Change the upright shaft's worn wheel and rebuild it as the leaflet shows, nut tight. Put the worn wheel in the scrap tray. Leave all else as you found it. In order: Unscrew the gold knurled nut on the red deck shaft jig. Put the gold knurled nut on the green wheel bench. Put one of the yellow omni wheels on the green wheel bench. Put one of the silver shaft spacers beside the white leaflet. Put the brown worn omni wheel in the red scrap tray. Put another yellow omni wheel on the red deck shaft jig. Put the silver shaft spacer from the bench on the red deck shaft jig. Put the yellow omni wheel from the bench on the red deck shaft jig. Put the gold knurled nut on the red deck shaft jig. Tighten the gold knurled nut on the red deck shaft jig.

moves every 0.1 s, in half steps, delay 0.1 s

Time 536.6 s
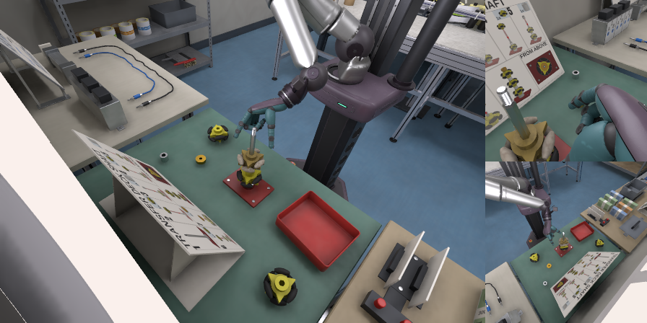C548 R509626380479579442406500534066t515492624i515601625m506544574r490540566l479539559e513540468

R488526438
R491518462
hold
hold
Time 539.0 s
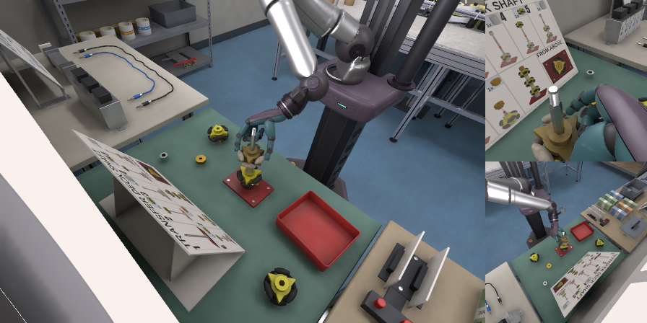C548 R507624372480579442406501534049t515502625i515590626m507544568r490540561l479540555e512540462

R500398502e545446545
R500398502m500500497r500501498l500501498e547448543
R502398502e549454544
R502398502e547460541
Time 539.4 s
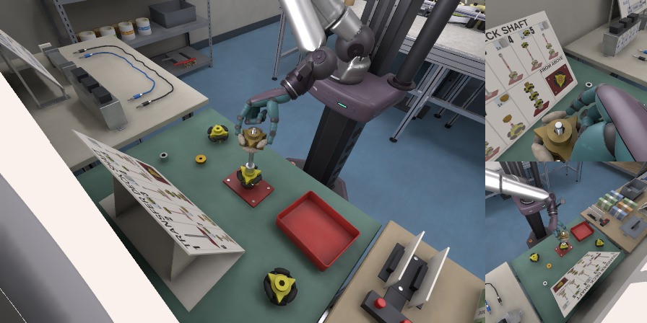C548 R507608372480579442406501534050t515502625i515590626m507544565r490541558l479540553e519530469

R506400498m500501499r499501499l500501499
R525414479500496500500
R549436457500494500500
R578464434500492500500r500501499l500501499
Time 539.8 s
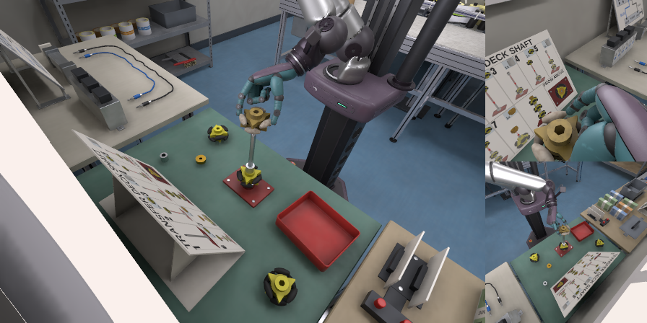C548 R509591370480579442406501533050t515502625i515590626m507545563r490542557l478541552e527523473

R596492423498490502500e499480402
R606522429498488502500
R608548441498486500500
R605572459500486500500
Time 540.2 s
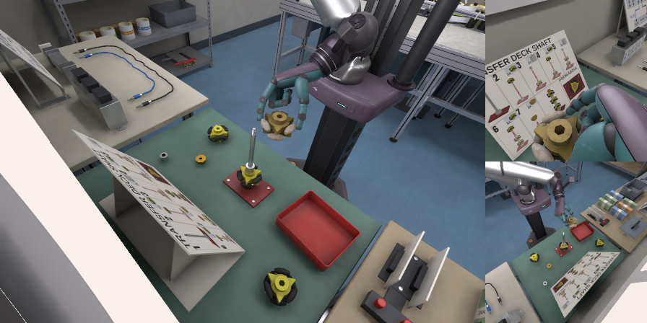C548 R521589360483579441404500529050t515502625i515590626m507545563r490542556l478542551e527520461

R599588469500488500500
R591598467500488500500e488534370
R581600456500488500500e486550362
R572598440500488500500e488564358
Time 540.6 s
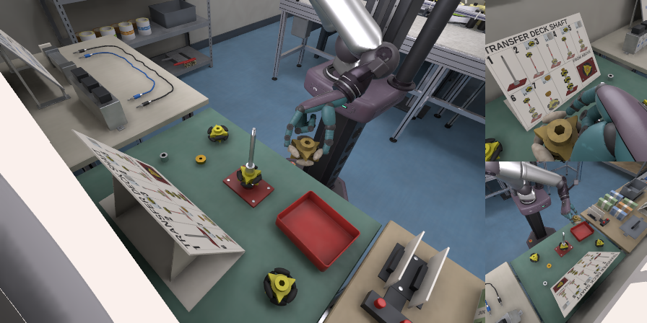C548 R540604352487579440402500521050t515502625i515590626m507545563r490542556l478542551e525524436

R562594426500488500500e496572360
R555592416500488500500
R547590411500488500500
R536590425500490500500
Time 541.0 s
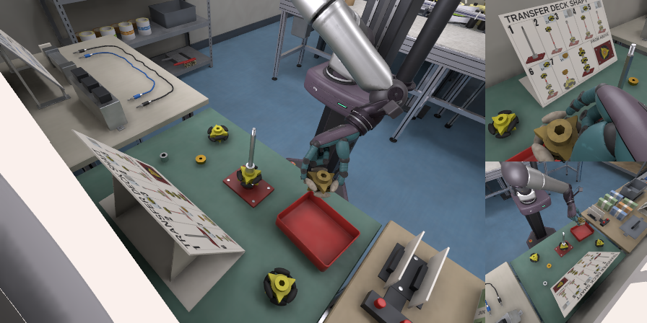C548 R549618341491579439401500515050t515502625i515590626m507545563r490542556l478542551e525533418

R526588445500492500500
R515582468
R508568486e499556460
R504544498
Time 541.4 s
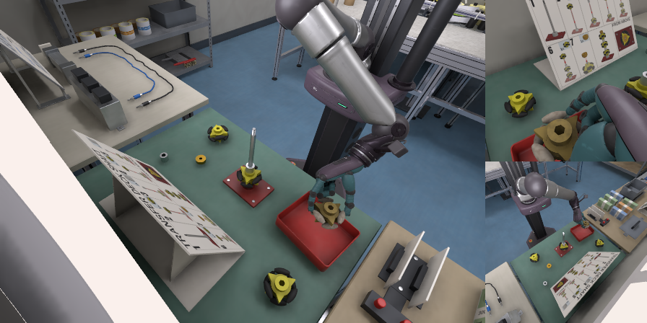C548 R554635330494579439401500510050t515502625i515590626m507545563r490542556l478542551e527547402

hold
hold
hold
hold
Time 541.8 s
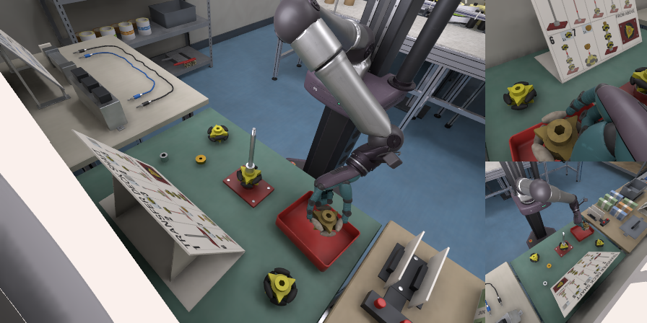C548 R554639330494579439400500510050t515502625i515590626m507545563r490542556l478542551e527549401

hold
hold
R498498504
hold
hold
Rt502522499r500501500
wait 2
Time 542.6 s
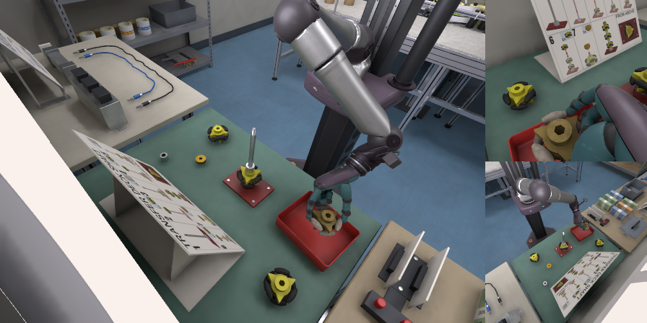C548 R554639330494579439400500510050t515502625i515590626m507545563r490543556l478542551e526549401

R500514504
R500534504
R500554502
R502560502
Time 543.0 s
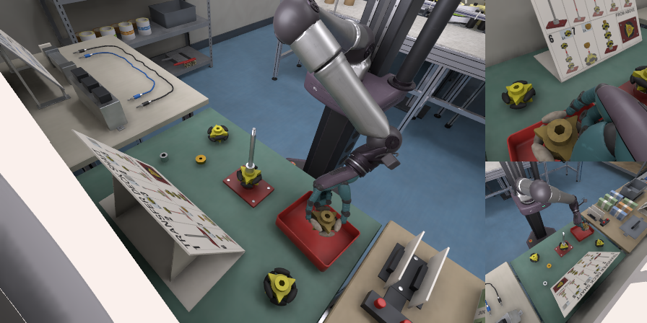C548 R554642330494579439400500510050t515502625i515590626m507545563r490543556l478542551e526552399

R502560502
R500552504
R500538504
R500526502
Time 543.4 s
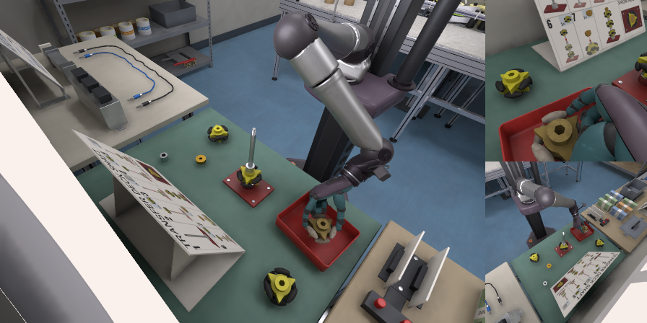C548 R554652330494579439400500510050t515502625i515590626m507545563r490543556l478542551e527559395

R500512502
hold
hold
hold
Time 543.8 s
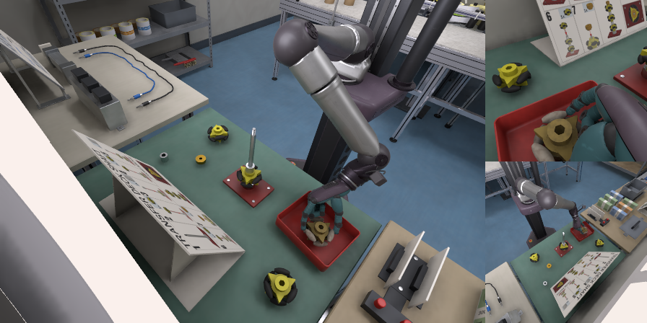C548 R554655330494579439400500510050t515502625i515590626m507545563r490543556l478542551e527560395

Rt501511500i500489500
Rt499500500i500499500
R500496502t500498500i500502500
R500492502t500496500i500504500
R500474502t501491500i501509500m500499503r500499502l500499501
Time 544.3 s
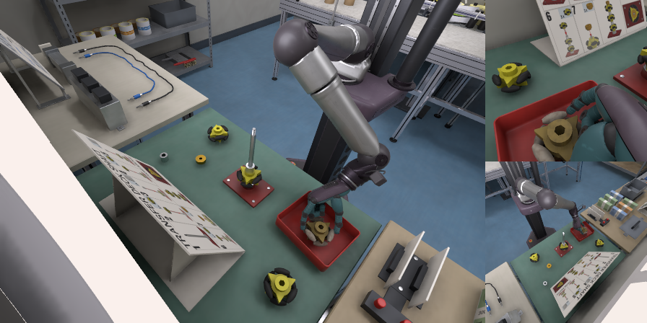C548 R554655330494579439400500510054t515500624i514592626m507545563r490543556l478542551e527560395

R500452504i500509500m500499507r500500504l501497503e495472518
R496426510500502500500t500495500m500498507r500499505l500499504e491452532
R489414522500506500500i500501500m500500506r500497505l500500505
R472430553500512500500m500500504r500497504l501499504
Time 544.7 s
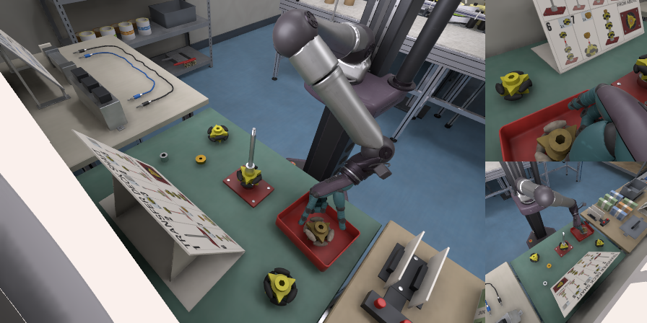C548 R554647330494579439401500510065t515491624i515600625m507543570r490542560l478540554e527556397

R453458585498520500500m500500503r500498503l501499504
R437482612498528500500r500500502e468474563
R430496622498530502500m500500501r500500502e464482565
R428500626498532502500l500500501e464486567
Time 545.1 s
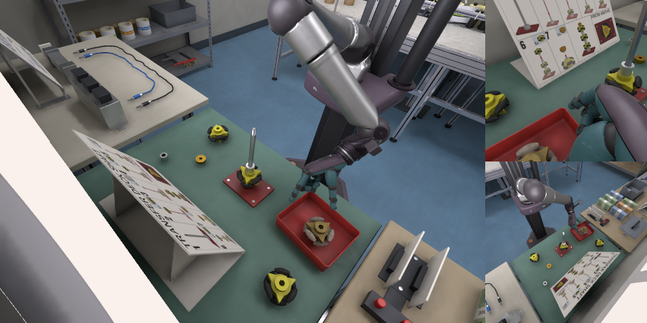C548 R546640344487578439402500522066t515492624i515601625m507543573r490540564l479539559e523548406

R430502626498532502500r500501501e466486569
R430502626498532502500e466486573
R430502626500532502500e470486577
R428502626500532502500e471484583
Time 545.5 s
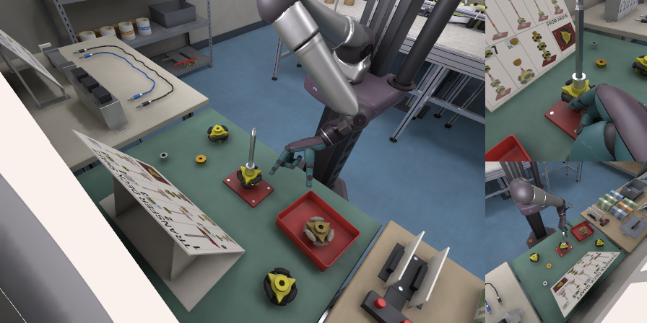C548 R532640366474577442409500541066t515491624i515601625m507543574r490540566l478539559e516545421

R428502626500532500500e477482589
R428502626498532500500e481480593
R430502624498532502500e485478596
R430502624498532502500e491478600
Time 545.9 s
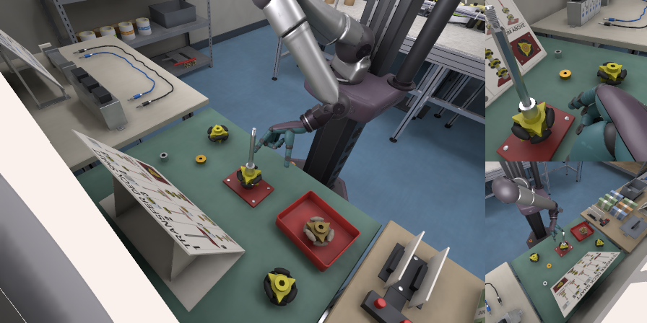C548 R521641384465577446416500554066t515491624i515601625m507543574r490541566l478539559e513542432

R430502624500532502500e497476600
R428502626500532502500e505474604
R430502624500532502500e511472602
R428502624498532500500e521472605
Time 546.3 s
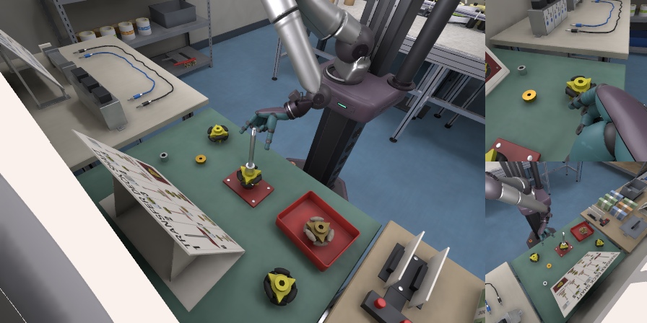C548 R509641405456576453427500568066t515491624i515601625m507543574r490541566l478539559e512539449

R430502622498532500500e525470601
R430506620498530500500e527478593
R433514610500528502500e520490579
R446530580500520502500
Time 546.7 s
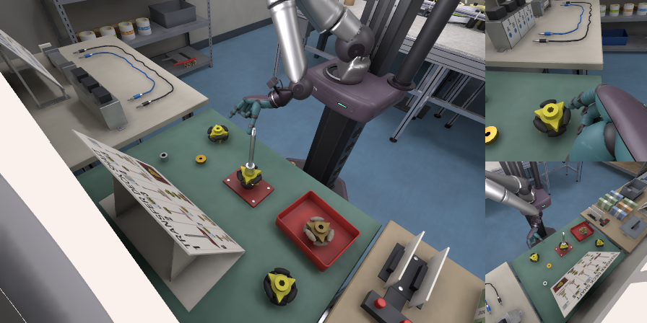C548 R497642425448576461440501580066t515491624i515601625m507543574r490541566l478539559e516534465

R461540547500514502500
R479534519
R492520506
hold
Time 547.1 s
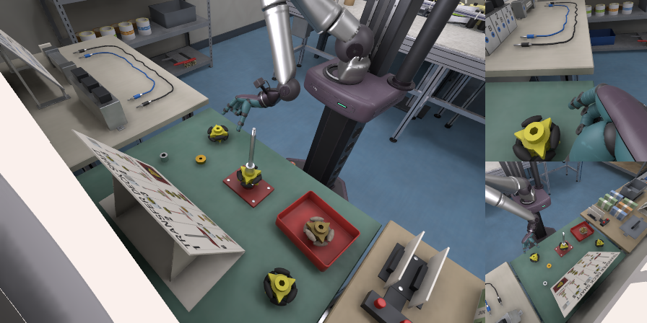C548 R490648433445575465447500585066t515491624i515601625m507543574r490541566l478539559e515538472

R502500500
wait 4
R502500498
hold
hold
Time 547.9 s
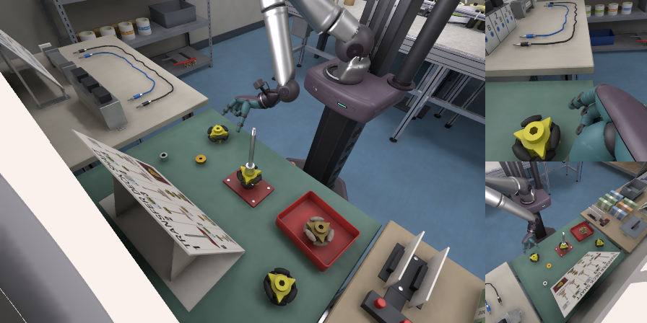C548 R490648433444575465447500585066t515491624i515601625m507543574r490541566l478539559e514539471

hold
hold
R488506494
R474516487
R457526481
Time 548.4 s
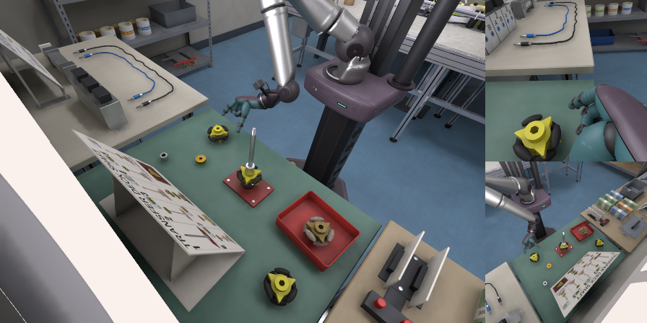C548 R489649432444575465447500585066t515491624i515601625m507543574r490541566l478539559e513540471

R449532476500498500500
R453532479
R467532483
R482520491
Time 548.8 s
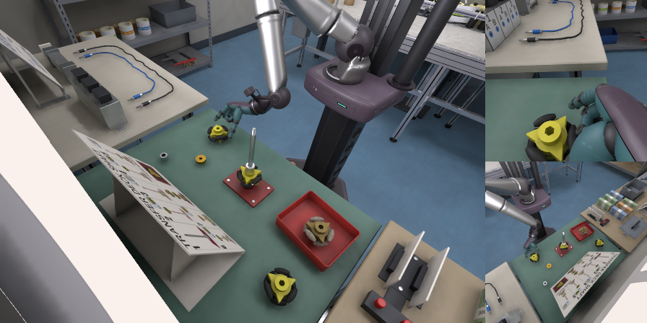C548 R482653429445575465446500584066t515491624i515601625m507543574r490541566l478539559e511543469

hold
R498502500
R500500500
hold
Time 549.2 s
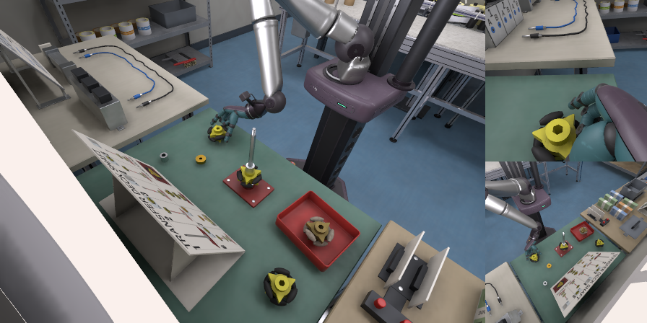C548 R480656427445575464446500584066t515491624i515601625m507543574r490541566l478539559e510546468

hold
Rt500506500i500495500
hold
Rt500505500i500495500
Rt500505500i500495500
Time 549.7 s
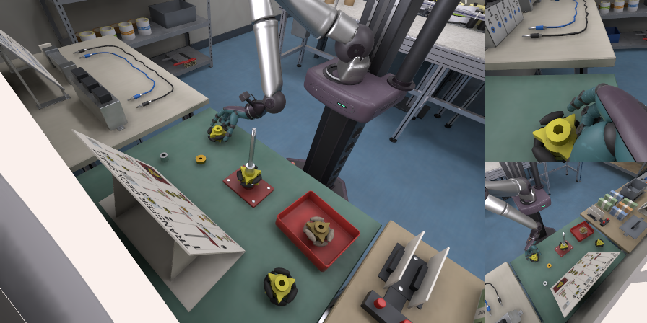C548 R480656427445575465446500584057t515498624i515596625m507543574r490541566l478539559e510546468

Rt500505500i500495500
Rt500505500i500495500
Rt500505500i500495500
hold
Rt500513501i501487501m500500498r500500498l500500498
Rt501522500i502479500m500500497r500500497l501500497
R502486500t501523499i502477499m500500497
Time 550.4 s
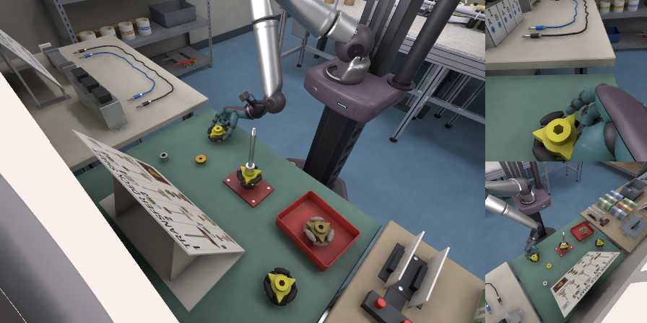C548 R480656427445575465446500584049t515503624i515590625m507543573r490541565l478539558e510546468

R502464500t501524499i501477499m500500497r500500497l501501497
R502432500500498500500m500500497r500500497e539434517
R502402502500496500500t502523499m500500497l500500498e563404524
R502380502500490500500m500500497r500500497l500500498e591380531
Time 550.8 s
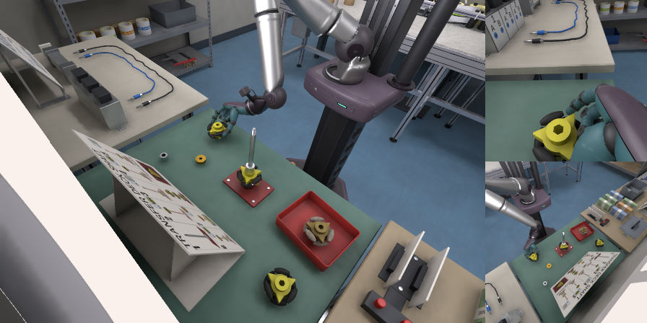C548 R480650427445575464446500584048t515503625i515590626m507543569r490540561l479540555e512541469

R500368502500484500500
R502362498500478500500m500500497r500501497l500501498
R506362488500472500500
R517368471500468500500
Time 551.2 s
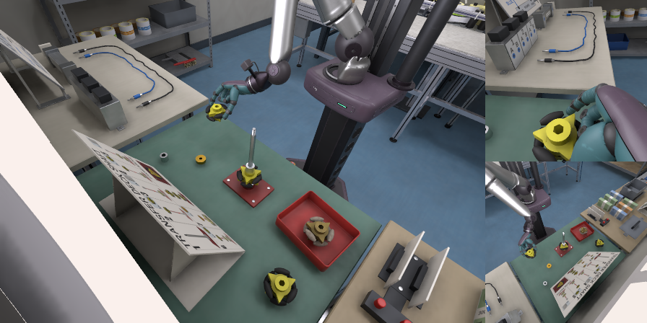C548 R480629427448576460439500579048t515503625i515590626m507544565r490541558l479541553e529521473

R530378447500468500500m500501498r499501499l500501499e665400469
R540392425500468500500
R547404409500470500500
R549414401500470500500r500501499l500500499
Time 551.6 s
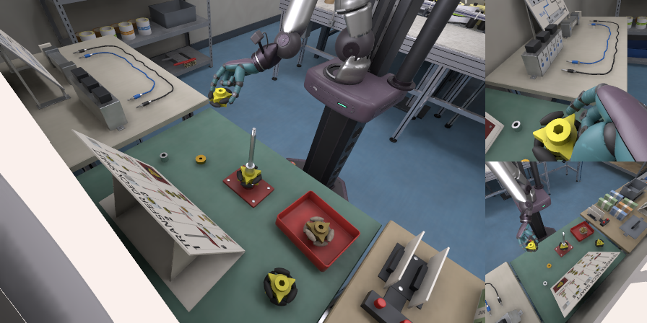C548 R484609418456576451426500567049t515503625i515590626m507544563r490542557l478542552e556502470

R551418398500470500500
R551424396500470500500
R553430396500472500500
R553444396498476500500
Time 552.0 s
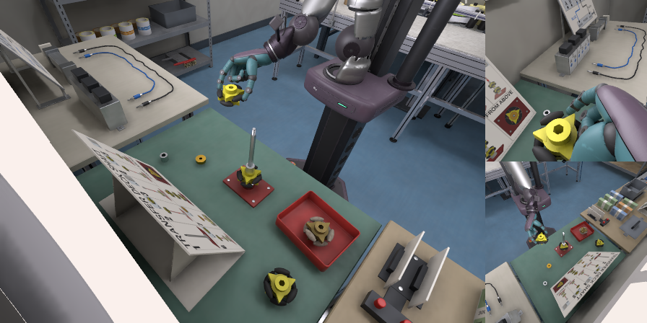C548 R494595399466576445415500552049t515503625i515590626m507545563r490543556l478542551e583495456

R551462398498482500500
R549482401
R547498407e401508527
R543510417500498500500e375516522
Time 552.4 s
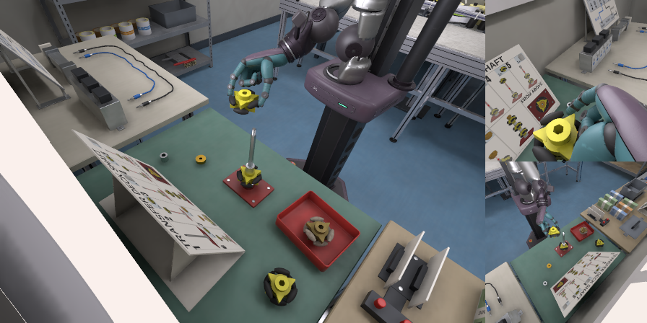C548 R502590384470576442411500546049t515503625i515590626m507545563r490543556l478542551e586495454

R534514431e378520508
R526512451e410518495
R515508472e450512494
Re480506497
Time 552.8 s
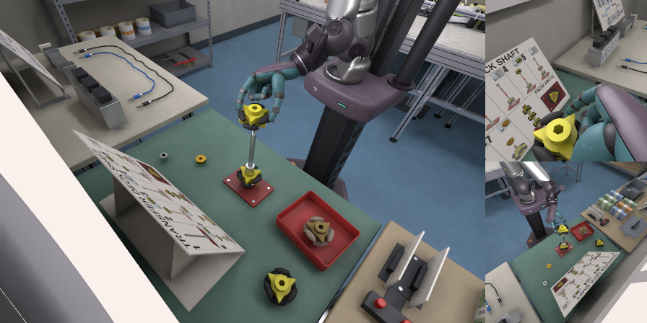C548 R507593372470576442411500545049t515503625i515590626m507545563r490543556l478542551e565498456

hold
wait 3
R500498504
hold
R498498504
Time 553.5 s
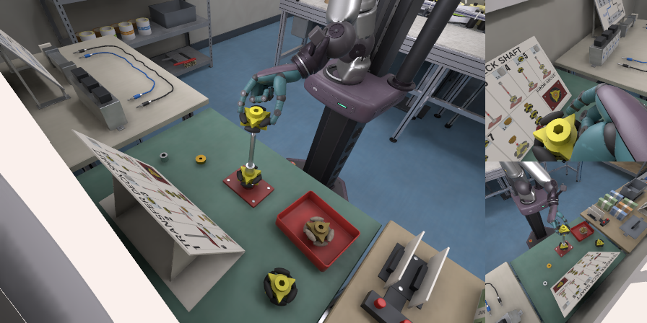C548 R507593372471576442411500545049t515503625i515590626m507545563r490543556l478542551e564498456

R500498504
hold
hold
hold
R502504500
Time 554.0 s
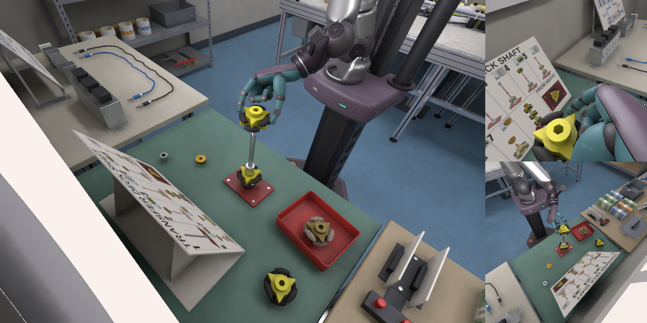C548 R507593372471576442411500545049t515503625i515590626m507545563r490543556l478542551e565498457

R502510500
R502516500498500502500
R500516502
hold
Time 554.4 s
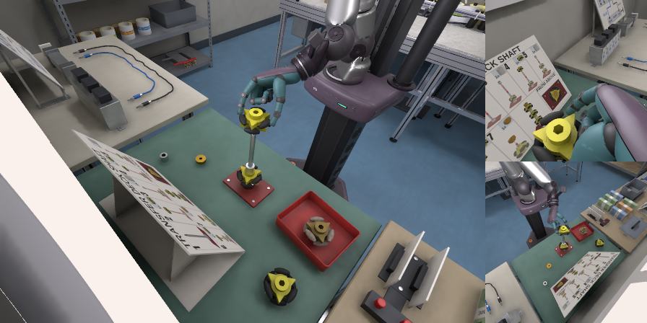C548 R507594372470575441411500545049t515503625i515590626m507545563r490543556l478542551e562499456

R500504502500500500500
hold
hold
hold
R502512504
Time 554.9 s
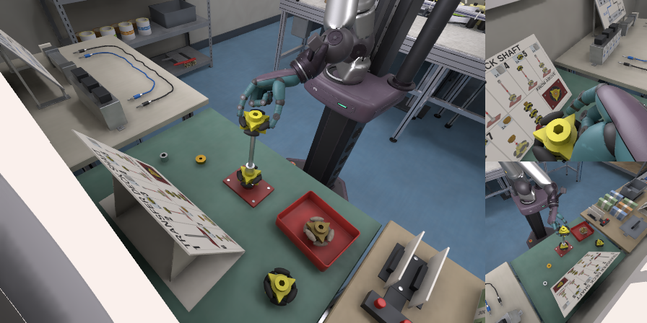C548 R507596372470575441411500545049t515503625i515590626m507545563r490543556l478542551e560500456

R502524504500502500500
R502532504
R500536502
R502548500
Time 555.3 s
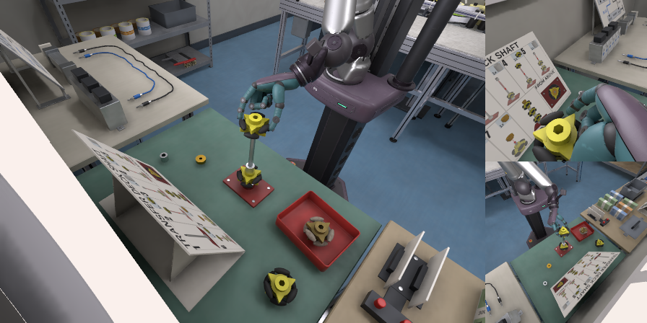C548 R507599372470575442411500546049t515503625i515590626m507545563r490543556l478542551e556501454

R502564502
R502578502
R502584502e405558457
R502586502e407566455
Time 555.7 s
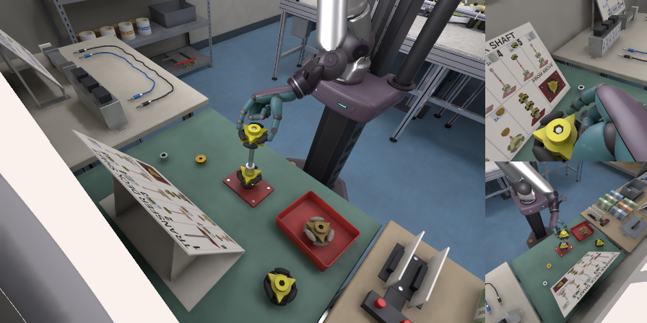C548 R507610372470575442411500546049t515503625i515590626m507545563r490543556l478542551e541509448

R502586502
R502580502
R502570502
R502552502
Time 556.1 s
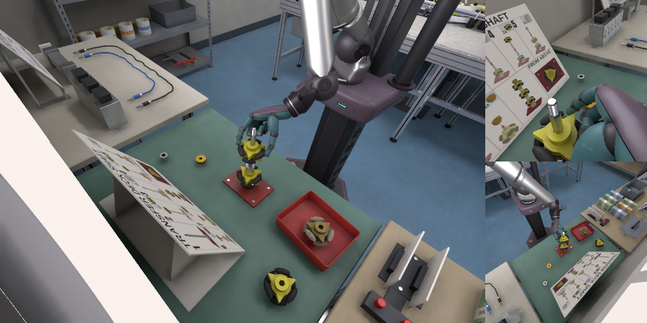C548 R507624372470575442411500546049t515503625i515590626m507545563r490543556l478542551e529519441

R502536502
hold
hold
hold
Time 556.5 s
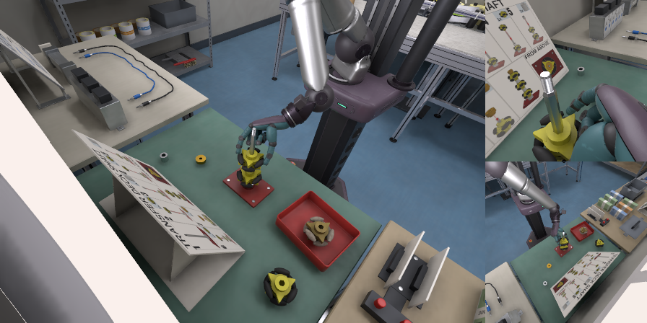C548 R507630372470575442411500546049t515503625i515590626m507545563r490543556l478542551e525523438

R500500502
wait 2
Rt501512500i501488500
Rt499500500i500500501
R500498502t500498500i500502500
Rt500496500i500504500
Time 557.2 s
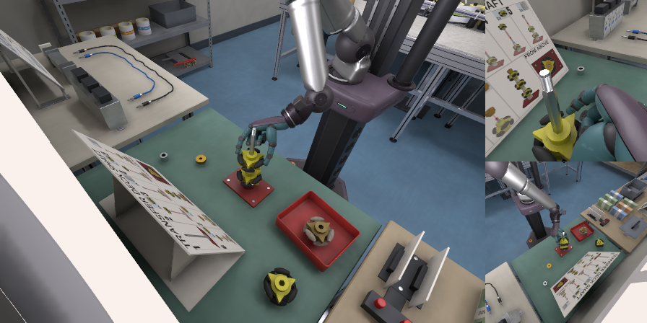C548 R507630372470575442411500546052t515501624i515592626m507545563r490543556l478542551e525523438

Rt500491500i500509499m500499503r500499502l500499501
Rt500491500m500500506r500497503l501497503
R502498502t499495500m500498507r500498506l501498505
Rm500500506r500499504
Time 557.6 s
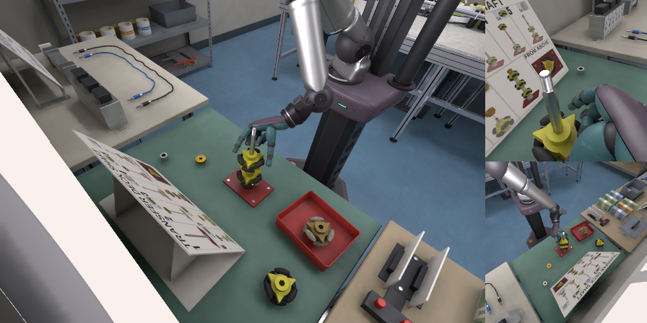C548 R507630372470575442411500546065t515492624i515600625m507544568r490540559l478539554e525523438

Rt500501500m500500505r500500503
Rr500500502l500501503
R506494510m500500502r500500502
R513484524r500500502l500500502
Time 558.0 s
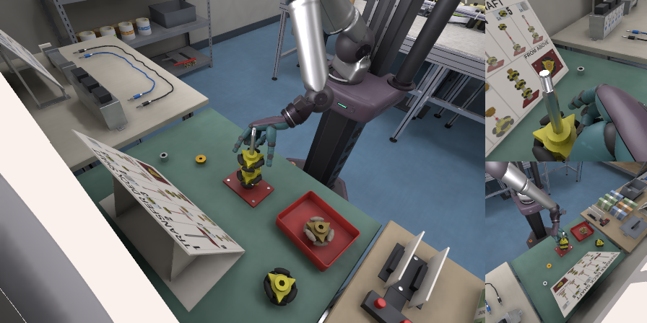C548 R507630372470575442411500546064t515493624i515600625m507543573r490540563l478540557e525523438

R522478551r500500502l500500501
R529480585r500500502
R519498609500504500500r500500502l501500501e516476559
R492520622498508502500e492500564
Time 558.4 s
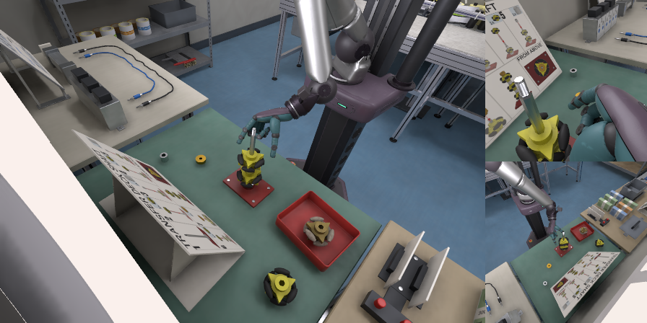C548 R511627381470575442411500546064t515493624i515600625m507543574r490540565l478540559e529519442

R458538619498512502500e470524565
R435550612496514502500l500499500
R415550595496516502500
R398548575496516502500
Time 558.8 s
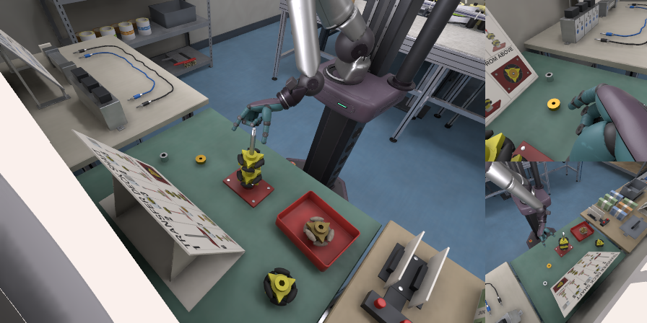C548 R502634401465574443415500552064t515493624i515600625m507543574r490540566l479539559e524522456

R382540548498516502500
R371534526498516502500
R366530512498516502500e471536517
R362528504498516502500e470540509
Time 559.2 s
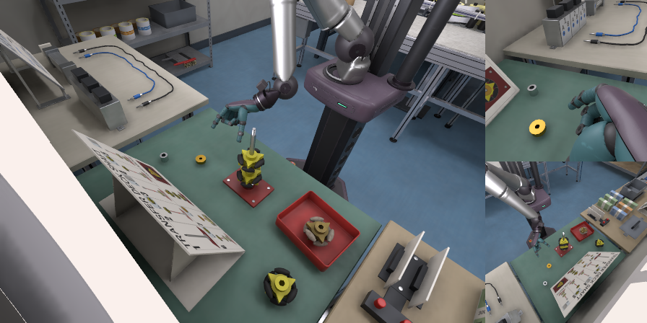C548 R484640407460573445419500559064t515493624i515600625m507543574r490540566l479539559e521527460

R362526502498516502500e470542503
R362524500498516502500e470544497
R366526498498514502500e468546491
R370532496498514502500
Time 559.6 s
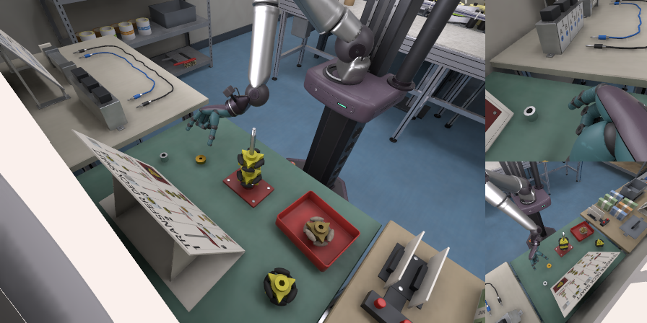C548 R461645407454572447425500566064t515493624i515600625m507543574r490540566l479539559e516533462

R392540495498510502500
R424548492498508502500
R458544491
hold
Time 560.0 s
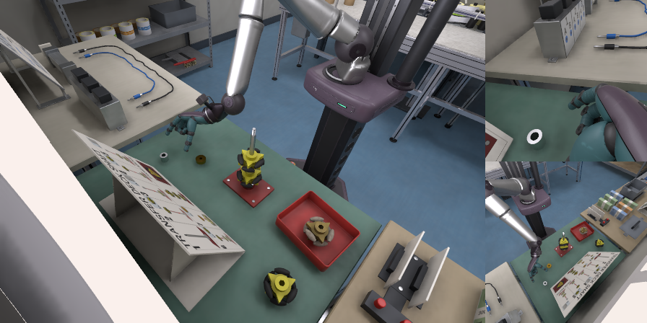C548 R443652406451571449429501570064t515493624i515600625m507543574r490540566l479539559e509545458

R496512496
hold
hold
hold
hold
